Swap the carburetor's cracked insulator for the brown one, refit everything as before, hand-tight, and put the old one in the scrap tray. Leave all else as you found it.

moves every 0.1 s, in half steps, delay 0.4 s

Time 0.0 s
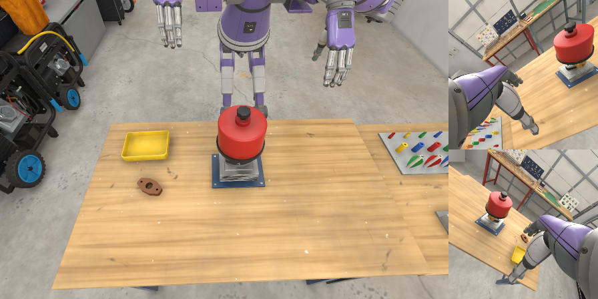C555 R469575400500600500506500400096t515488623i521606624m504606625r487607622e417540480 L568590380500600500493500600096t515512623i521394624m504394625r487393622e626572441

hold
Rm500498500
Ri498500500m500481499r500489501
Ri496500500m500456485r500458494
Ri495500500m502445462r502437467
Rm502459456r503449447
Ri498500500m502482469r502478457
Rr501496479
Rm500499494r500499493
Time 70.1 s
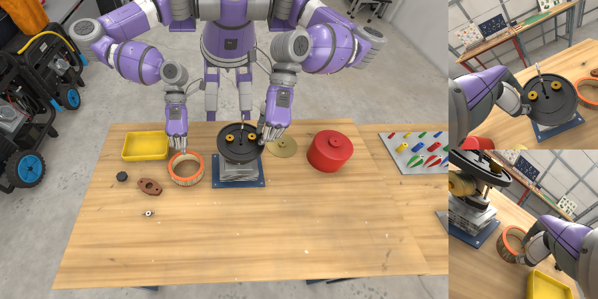C555 R469641351500598482504482402013t515527624i515566625m506544574r490541566e398589413 L525614339479598499496500600012t515473624i515434625m506456575r490460566e600585399

L478502550t512489500
L516502542t506495500
L540500520t502499500e534498520
L548500504t499501500e540492524
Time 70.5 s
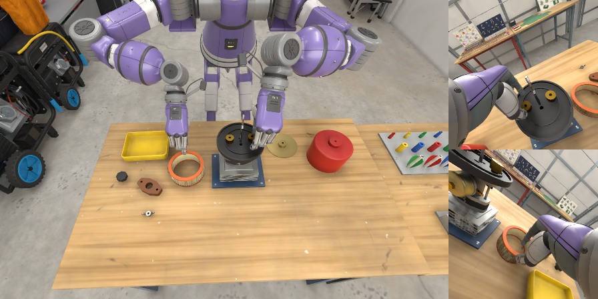C555 R470641351500598482504483402013t515527624i515566625m506544574r490541566e398589413 L519614337480598499496500600021t504481624i515434625m506456575r490460566e593584395

L554502500e536498524
L540502492i499509499e520500514
L514500478i500508499
L484500476i500502500
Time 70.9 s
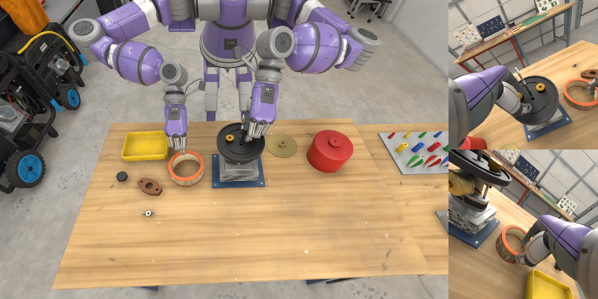C555 R469641351501598483504483402013t515527624i515566625m506544574r490541566e398589413 L518614344479598498497501600013t517472625i516430626m506456575r490460566e596585397

L468500488500506500500
L474500496500542500500i500499500
L484500498500582500500i500499500
L496500496500602500500
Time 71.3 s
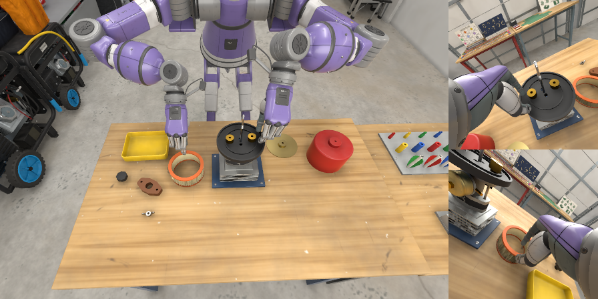C555 R469641351500598483504483402013t515527624i515566625m506544574r490541566e398589413 L526614342479598499496501600012t515472624i515434625m506456575r490460566e601584400

L498498494500606500500
L498498494500606500500
L496500496500604502500
L498500498500572502500
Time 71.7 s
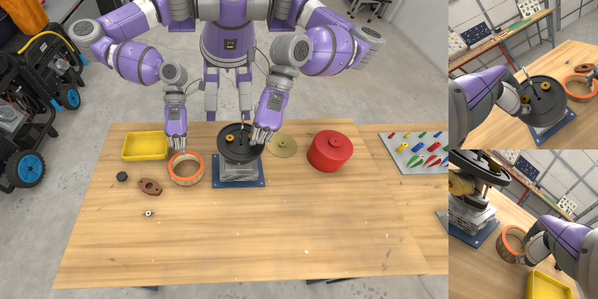C555 R469641351500598483504483402013t515527624i515566625m506544574r490541566e398589413 L520614340480598505523500597012t515472624i515434625m506456575r490460566e599585399

L498500500498532502500
hold
L502500502500500500500
hold
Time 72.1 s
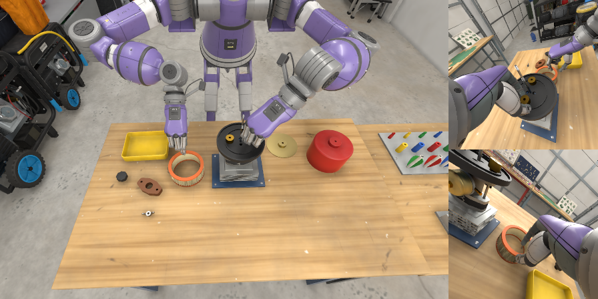C555 R469641351500598483504483402013t515527624i515566625m506544574r490541566e398589413 L520614340489598517582499557012t515473624i515434625m506456575r490460566e594587396

Lt500497500i500502500
Lt500495500i500505500
Lt500495500i500505500
Lt500500499i500506500
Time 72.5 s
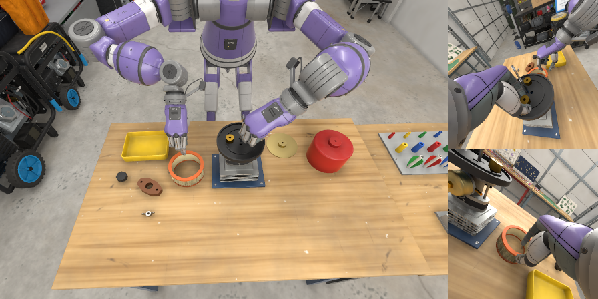C555 R469641351500598483504483402013t515527624i515566625m506544574r490541566e398589413 L520614340491598518590500544012t515473624i515434625m506456575r490460566e591588395

Lt501495498i501505498m500500499r500500499
Lt501489497i502510496m500500497r500500497
L500500500500496500500t501484496i502514495
L502500500500464498500m500500497r500500497e528490514
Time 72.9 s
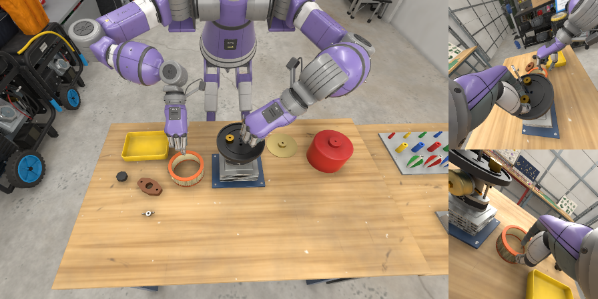C555 R469641351500598483504483402013t515527624i515566625m506544574r490541566e398589413 L520614340491598518590500545009t515470625i515436626m506456575r490460566e591588395

L504500502500426498500m500500497r500500497
L506498504500406500500m500500497
L504500504500402502500m500500497r500500497
L502500502500400500500
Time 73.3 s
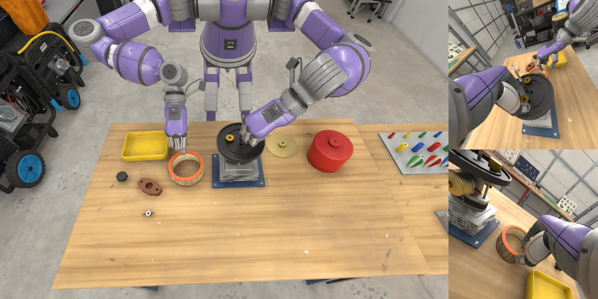C555 R469642351500598483504483402013t515527624i515566625m506544574r490541566e398589413 L520614340490598518588500547007t515469624i515438625m506456572r490460563e592588395

L502500504500400500500t501487496m500500497r500499497
L500500504500400500500
L500500502500398500500m500500497r500499498e448486468
L498500502498400500500
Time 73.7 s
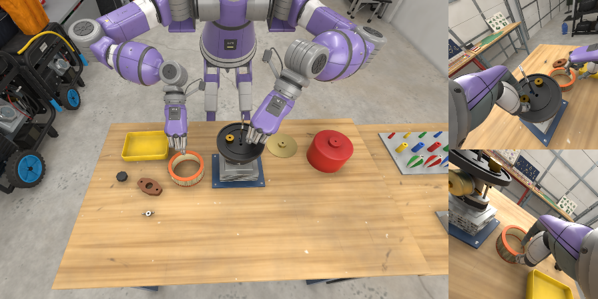C555 R469641351500598483504483402013t515527624i515566625m506544574r490541566e398589413 L520614340481598509541500591007t515468624i515437626m507456568r490460560e600585399

L498500504500398500500m500500497r500499498e416476460
L496500504500400500500e416446466
L496500502500404498500e410422472
L498500500500434498500
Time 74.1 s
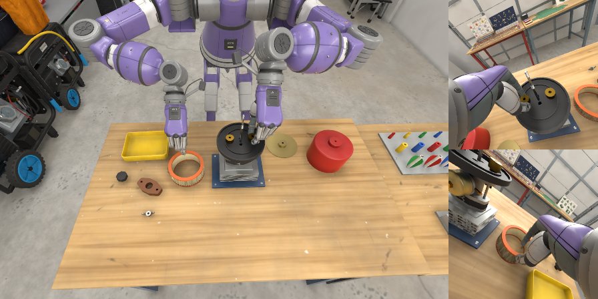C555 R469641351500598483504483402013t515527624i515566625m506544574r490541566e398589413 L520614340480598494471500596007t516468624i515438625m507456565r490458557e594582396

L500500500e470476494
L502500500500494500500
L502500500500500500500
L500500500
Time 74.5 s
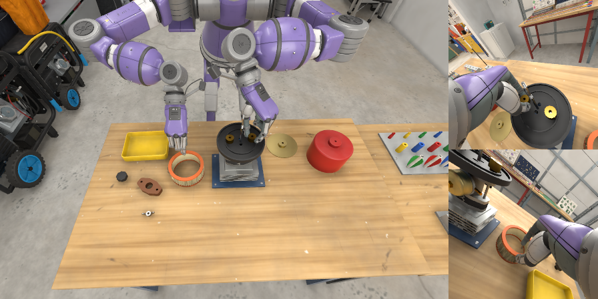C555 R469642351500598483504483402013t515527624i515566625m506544574r490541566e398589413 L520614340489598483418501557007t515468624i515438625m507456563r490458556e577573389

L500498500
L500494500e502488502
L500492500e500482502
L500492500e500476502
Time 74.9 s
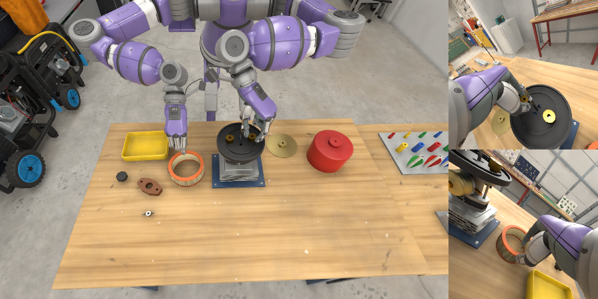C555 R469641351500598483504483402013t515527624i515566625m506544574r490541566e398589413 L520614340490598482415501552007t515469624i515438625m507456563r490458556e574570388

L500494500e500478504
L500494500e498484502
L500496500e502492502
Le502494502
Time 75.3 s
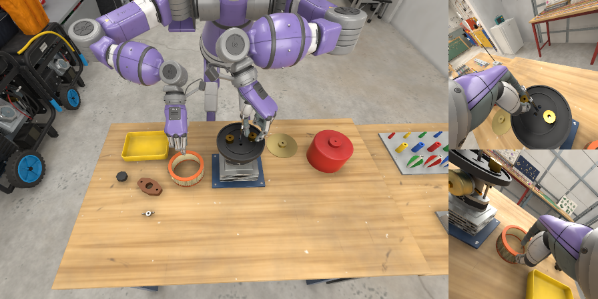C555 R469642351500598483504483402013t515527624i515566625m506544574r490541566e398589413 L520613340490598482415501552007t515469624i515438625m507456563r490458556e574568388

hold
hold
L500488500
R502496500 L502478498e502474506
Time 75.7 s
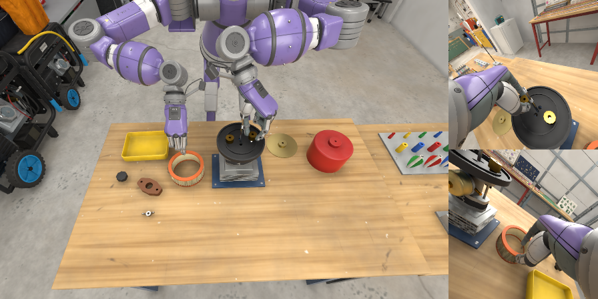C555 R469641351500598483504483402013t515527624i515566625m506544574r490541566e398589413 L520612340490598482415500553007t515469624i515438625m507456563r490458556e574565389

R508476498500500498500 L512462484500506500500e510458512
R518452496502500496500 L526458470500516500500e528466516
R540430490508498492500 L544482452500528500500e546490516
R560416484510498488500 L554516438500536500500
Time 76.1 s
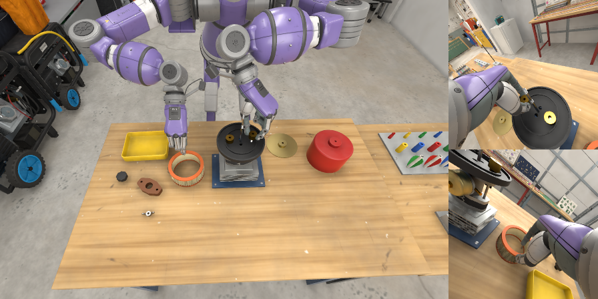C555 R469641351500598483504483402013t515527624i515566625m506544574r490541566e398589413 L520611340490598482415500552007t515469624i515438625m507456563r490458556e574564389

R572408480512498486500e544456450 L556546434500538500500
R572412480514498486500e550458450 L554560438500540502500
R572408482512498486500e552454454 L552566440500540502500
R568418484512498486500 L552566440498540500500e542552512
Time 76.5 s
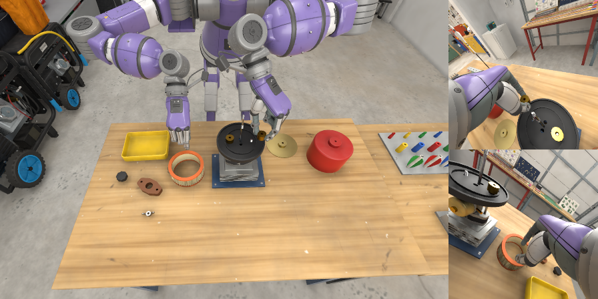C555 R475630349505599486504486401013t515527624i515566625m506544574r490541566e400585410 L526606333487598484423501564007t515469624i515438625m507456563r490458556e578558392

R564454482512498488500 L552570440498540500500
R554504484510500490500 L552570440498540502500
R532536490506500494500 L550568440498540502500
R512542496 L550568440498540500500
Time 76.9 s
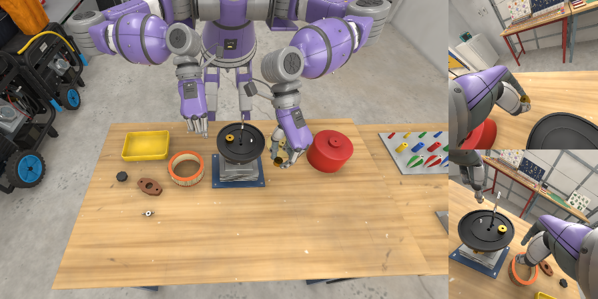C555 R490612346515599494504494400013t515527624i515566625m506544574r490541566e410577400 L537617320483598489444500583007t515469624i515438625m507456563r490458556e589566394

R500528500 L550568440498540500500
L548570442498538500500
R500502500 L538576454498530502500
R500502500 L526582468500522500500
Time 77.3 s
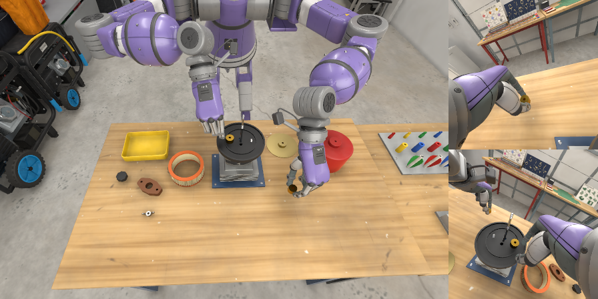C555 R500613343520598501504500400013t515527624i515566625m506544574r490541566e418576394 L548631308480598494469500595007t515469624i515438625m507456563r490458556e594576396

Rt500501500 L512570484
L502546494
L500524498498500500500
hold
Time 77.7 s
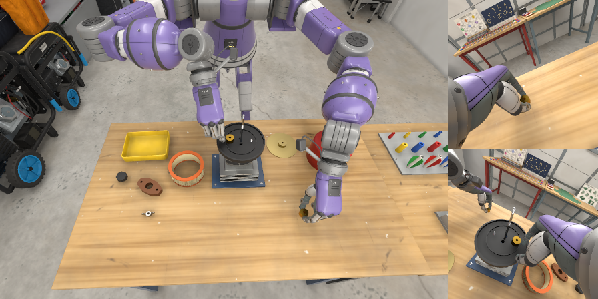C555 R500615343521598501504500400013t515527624i515566625m506544574r490541566e418578394 L556646298479598499493500600007t515469624i515438625m507456563r490458556e590586394

L500502500
hold
R504502500 Lt500490497i502511497m500499500r500499500
R520502498 Lt500497499i501504499r500499500
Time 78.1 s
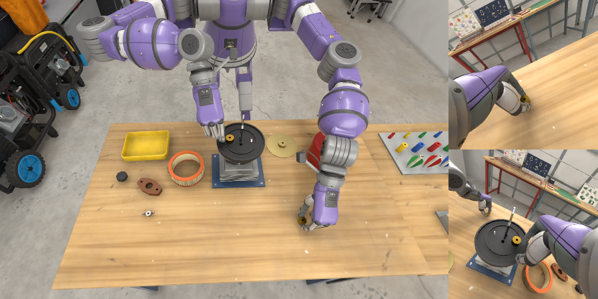C555 R500615344521598501504500400013t515527624i515566625m506544574r490541566e418578394 L557654297479598499496500600007t515469624i515438625m507456563r490458556e585593393

R538502496498500498500 Lt500501500i500499500m500501500r500501500
R550504500 L500502500t500501500m500501500r500501500
R558502502 Lt500501500i499498500
R542500480i501492499 Lt500502500i500498500
R514498452i500493499e524494488 Lt500506500i500494500m500500502r500500502
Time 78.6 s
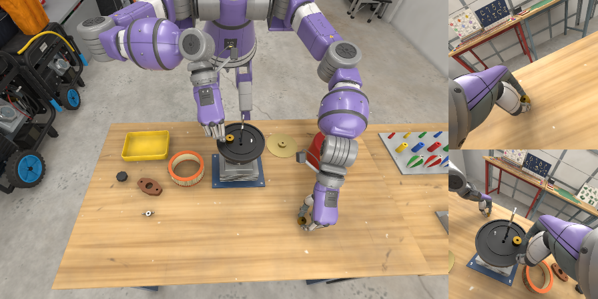C555 R501615343520598501504500400013t514527624i515567625m506544574r490541566e419578394 L557654297480598499496500600008t515469624i516438626m507455563r490457556e585593393

R484500456500500500500i500498500 Lt500507500i500493500m500500504r500501505e500494498
R462500482 L498498498t500505500i500495500m500500506r500502507
R450498496i500501500 L498482498m500500506r500502506
R446500500 L498474502m499500506r500501505
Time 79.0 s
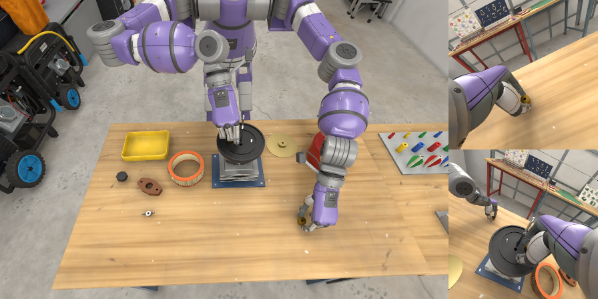C555 R510615342521598500504499400013t515528624i515567625m506544574r490541566e426578390 L558654297479598499496500600010t515471624i515435626m507456563r490458556e585593393

R460498522t490506499 L500464500m499500505
R484500546t492510498 L500466498m500500502r500500502
R516500542t499503499 L502476500m500500502
R538500520t501500500
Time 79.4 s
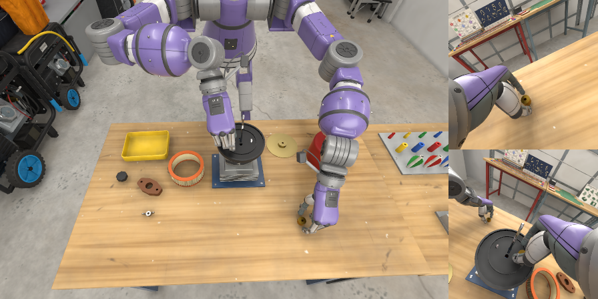C555 R505615336521598501505500400018t523522625i515566625m506544574r490541566e424578391 L557654297479598499496500600020t515477624i515429626m507456569r490460562e585592393

R550500506
R556500502e540494478 L500502498
R540502478t501499500i502490499e536494482
R514498450i501492499e526496488
